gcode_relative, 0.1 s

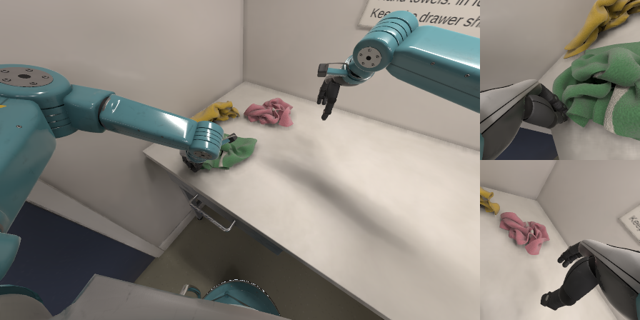R 664 -166 1002, 0 0 -100, 100 -3 0, 70, tips 15 4 124, 21 89 125, 4 90 126. L 479 217 843, 0 0 -100, -46 -89 0, 0, tips 14 -46 123, 24 -48 125, 4 -47 125. Base. Head 10 50. Camera 175 13 1282, 63 11 -77, 18 -98 0

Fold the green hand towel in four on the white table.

T2 G91 G1 X-0.9 Y-0.7 Z4.2 A0.0 B0.0 C0.7 S30.7
T2 M100 (thumb) 0.1 9.7 1.0
T2 M100 (index) 0.5 -8.2 0.3
T2 M100 (middle) -0.4 -8.2 1.3
